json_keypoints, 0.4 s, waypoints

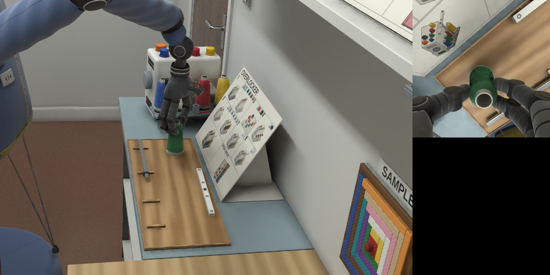R 701 -66 101, 0 0 -100, -49 -87 0, 30, tips 0 -26 175, 15 26 177, -15 27 177. Base. Camera 786 -1751 905, 1 90 -45, 100 3 8
{"arm": {"points": [701.3, -66.3, 220.8, 713.3, -44.6, 100.8, 689.0, -88.1, 100.9], "thumb": [0.0, -25.9, 174.9], "index": [15.2, 26.4, 176.6], "middle": [-15.2, 26.6, 177.0]}, "base": [0.0, 0.0, 0.000]}

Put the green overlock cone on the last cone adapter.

{"arm": {"points": [701.6, -65.4, 224.7, 709.8, -50.3, 104.6, 692.5, -80.5, 104.7], "thumb": [0.0, -7.0, 168.1], "index": [15.2, 11.4, 172.9], "middle": [-15.2, 10.5, 172.4]}}
